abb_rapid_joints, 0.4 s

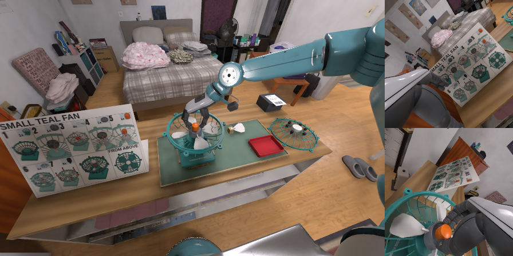R joints 126 39 -128 101 129 -34 -34, 509 -123 192, -1 -1 -100, 32 95 -1, 32, tips 15 23 124, 24 71 126, 7 70 126. L joints -5 64 69 138 89 -111 24, 300 426 317, 0 0 -100, -100 0 0, 96, tips 15 12 123, 21 -106 124, 4 -106 125. Torso joints 272. Base. Head -14 46. Camera 160 -20 548, 68 -17 -72, -25 -97 0
T_ROB_R: MoveAbsJ [125.7,38.6,-127.9,100.5,129.2,-34.4,-33.7], vmax, fine, tool0;
T_ROB_R: g_MoveTo 31.9;
T_ROB_R: Set_thumb [15.0,23.5,124.4];
T_ROB_R: Set_index [23.5,70.7,126.0];
T_ROB_R: Set_middle [6.6,70.1,125.6];
T_ROB_L: MoveAbsJ [-5.2,63.8,68.7,137.6,89.5,-111.5,24.5], vmax, fine, tool0;
T_ROB_L: g_MoveTo 96.0;
T_ROB_L: Set_thumb [15.1,12.0,123.1];
T_ROB_L: Set_index [21.2,-105.6,124.2];
T_ROB_L: Set_middle [4.1,-106.2,125.3];
Set_torso [271.7];
Set_base [0.0,0.0,0.0];
Set_head [-14.3,45.8];

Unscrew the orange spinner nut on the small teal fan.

T_ROB_R: MoveAbsJ [140.7,29.0,-147.4,110.7,111.7,-14.6,10.6], vmax, fine, tool0;
T_ROB_R: g_MoveTo 32.1;
T_ROB_R: Set_thumb [15.1,23.3,124.4];
T_ROB_R: Set_index [23.5,70.6,126.0];
T_ROB_R: Set_middle [6.6,70.0,125.6];
T_ROB_L: MoveAbsJ [-5.2,63.9,68.7,137.7,89.5,-111.5,24.6], vmax, fine, tool0;
Set_base [0.1,0.0,0.0];
